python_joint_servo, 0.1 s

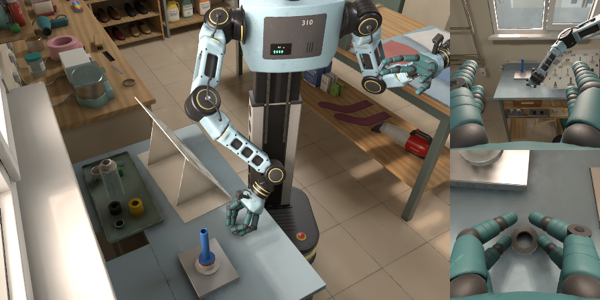R joints 60 20 -111 73 -146 85 50, 486 -231 27, 32 -60 -73, -88 -48 1, 13, tips 19 -16 128, 19 12 128, -19 24 131, -19 -26 131. L joints -11 20 50 130 -59 96 -137, 331 273 449, 40 -92 -7, -92 -40 -2, 112, tips 19 66 131, 19 -66 131, -19 -66 131, -19 66 131. Torso joints 812. Base. Camera 1267 -291 1015, -76 4 -65, 8 100 -3
right.servo_j([1.041, 0.355, -1.944, 1.282, -2.547, 1.480, 0.876])
right.gripper.move(0.013)
right.move_thumb(0.019, -0.016, 0.128)
right.move_index(0.019, 0.012, 0.128)
right.move_middle(-0.019, 0.024, 0.131)
right.move_ring(-0.019, -0.026, 0.131)
left.servo_j([-0.192, 0.351, 0.880, 2.264, -1.038, 1.676, -2.394])
left.gripper.move(0.112)
left.move_thumb(0.019, 0.066, 0.131)
left.move_index(0.019, -0.066, 0.131)
left.move_middle(-0.019, -0.066, 0.131)
left.move_ring(-0.019, 0.066, 0.131)
torso.move(0.812)
base.move(0.000, 0.000, 0.000)

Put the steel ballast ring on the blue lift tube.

right.servo_j([1.081, 0.391, -1.936, 1.359, -2.536, 1.518, 0.863])
right.gripper.move(0.012)
right.move_thumb(0.019, -0.017, 0.129)
right.move_index(0.019, 0.013, 0.128)
right.move_middle(-0.019, 0.013, 0.128)
right.move_ring(-0.019, -0.014, 0.128)
